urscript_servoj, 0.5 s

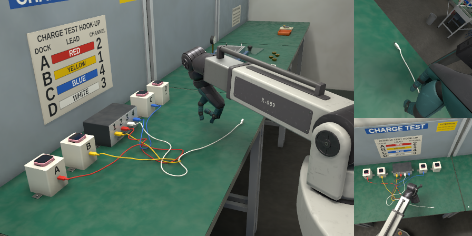R joints 48 95 101 -15 -105 129, 396 -452 70, 32 -3 -95, -95 -2 -32, 8, tips 15 29 122, 15 66 123, 6 37 87, -9 31 78, -18 32 70. Torso joints 568. Base. Camera 304 737 590, 15 -90 -40, -99 -15 -3
servoj([0.8348, 1.6513, 0.101, -0.2690, -1.8384, 2.2541])
rq_move(234)
set_thumb([0.015, 0.029, 0.122])
set_index([0.015, 0.066, 0.123])
set_middle([0.006, 0.037, 0.087])
set_ring([-0.009, 0.031, 0.078])
set_little([-0.018, 0.032, 0.070])
set_torso([0.568])
set_base([0.000, 0.000, 0.0000])

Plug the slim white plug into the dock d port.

servoj([0.8720, 1.5941, 0.114, -0.5517, -1.8513, 2.4206])
rq_move(235)
set_index([0.016, 0.067, 0.123])
set_ring([-0.009, 0.031, 0.077])
set_little([-0.017, 0.032, 0.070])
